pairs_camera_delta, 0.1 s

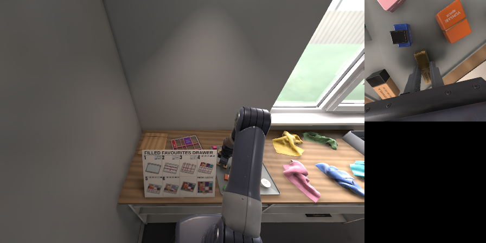R 286 307 871, 0 77 64, -50 56 -66, 21. Base. Camera 825, 0 -77 -64

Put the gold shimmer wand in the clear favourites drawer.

position x=+0 y=-4 z=-3 rotation rx=+0.1 ry=+0.0 rz=+0.0 grip=-21 | base forward=+0 left=+0 turn_left=+0.0
